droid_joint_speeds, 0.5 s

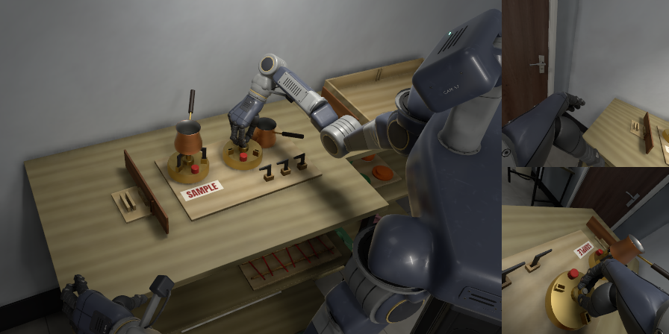R joints 44 53 -17 46 51 -101 -92, 529 -413 76, 0 0 -100, 39 92 0, 6, tips 14 37 123, 24 57 125, 7 59 124, -10 41 57, -21 40 52. L joints 43 32 -2 100 61 -89 10, 521 311 269, 31 -72 -62, -95 -24 -20, 96, tips 15 12 123, 21 -106 124, 4 -106 125, -13 -107 122, -28 -104 102. Torso joints 577. Base. Camera 160 737 1052, 21 -72 -67, -93 -35 8

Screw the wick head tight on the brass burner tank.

[-0.06, -0.75, 0.17, 1.20, -0.81, 0.67, 1.96, 1.00, 0.000, 0.000, 0.000, 0.000, 0.002, 0.001, 0.000, 0.000, 0.000, -0.002, 0.001, -0.001, -0.001, 0.002, -0.002, 0.00, 0.00, 0.00, 0.00, 0.00, 0.00, 0.00, 0.00, 0.000, 0.000, 0.000, 0.000, 0.000, 0.000, 0.000, 0.000, 0.000, 0.000, 0.000, 0.000, 0.000, 0.000, 0.000, 0.000, 0.000, 0.000, 0.000]
